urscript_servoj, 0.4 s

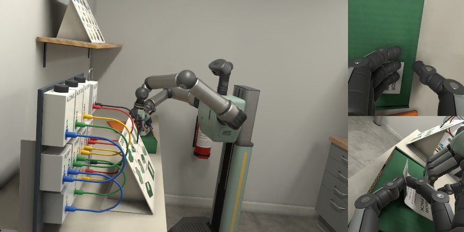R joints 93 70 -111 120 -5 34 121, 474 -79 959, 6 97 -22, 77 9 63, 0, tips 0 -9 145, 23 83 142, 0 5 147, -23 83 143. L joints 123 3 -116 85 -67 28 -12, 570 -20 942, 12 -1 -99, 99 -6 12, 17, tips 0 20 145, 23 -15 146, 0 -15 146, -23 -16 146. Torso joints 608. Base. Camera 912 1725 1451, -31 -93 -21, -95 29 13
servoj([1.6249, 1.2169, -1.9294, 2.0907, -0.0903, 0.5933, 2.1161]) # right
rq_move(255) # right
set_thumb([0.000, -0.009, 0.145]) # right
set_index([0.023, 0.083, 0.142]) # right
set_middle([0.000, 0.005, 0.147]) # right
set_ring([-0.023, 0.083, 0.143]) # right
servoj([2.1505, 0.0511, -2.0267, 1.4781, -1.1679, 0.4945, -0.2043]) # left
rq_move(220) # left
set_thumb([0.000, 0.020, 0.145]) # left
set_index([0.023, -0.015, 0.146]) # left
set_middle([0.000, -0.015, 0.146]) # left
set_ring([-0.023, -0.016, 0.146]) # left
set_torso([0.608])
set_base([0.000, 0.000, 0.0000])

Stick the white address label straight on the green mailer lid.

servoj([1.6268, 1.2264, -1.9290, 2.0968, -0.0946, 0.5963, 2.1145]) # right
set_thumb([0.000, -0.010, 0.145]) # right
set_middle([0.000, 0.006, 0.147]) # right
set_ring([-0.023, 0.083, 0.142]) # right
servoj([2.1419, 0.0497, -2.0304, 1.4869, -1.1647, 0.4865, -0.1998]) # left
rq_move(194) # left
set_thumb([0.000, 0.020, 0.146]) # left
set_index([0.023, -0.023, 0.148]) # left
set_middle([0.000, -0.027, 0.149]) # left
set_ring([-0.023, -0.027, 0.149]) # left
set_base([0.000, 0.000, -0.0002])
